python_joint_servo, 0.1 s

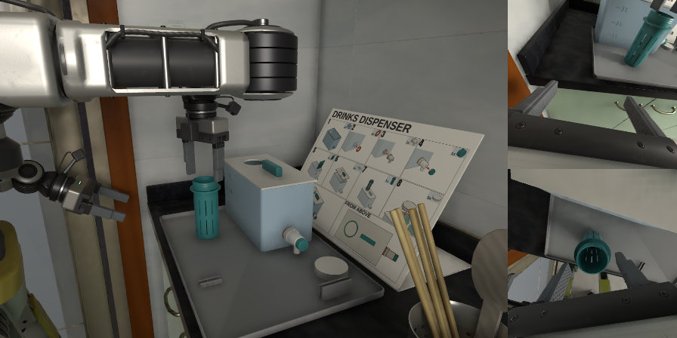R joints 89 21 -93 103 -91 87 66, 397 -29 986, 0 0 -100, 27 -96 0, 74. L joints -58 4 -2 139 39 -24 -44, 263 151 880, 83 -32 -45, -36 -93 0, 110. Torso joints 459. Base. Camera 59 -656 1205, 58 76 -29, 80 -60 -1
right.servo_j([1.560, 0.369, -1.616, 1.790, -1.591, 1.525, 1.150])
right.gripper.move(0.074)
left.servo_j([-1.010, 0.062, -0.044, 2.431, 0.674, -0.423, -0.768])
left.gripper.move(0.110)
torso.move(0.459)
base.move(0.000, 0.000, 0.000)

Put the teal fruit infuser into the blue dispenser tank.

right.servo_j([1.547, 0.368, -1.645, 1.788, -1.612, 1.494, 1.151])
left.servo_j([-1.014, 0.056, -0.040, 2.447, 0.669, -0.436, -0.764])
torso.move(0.455)
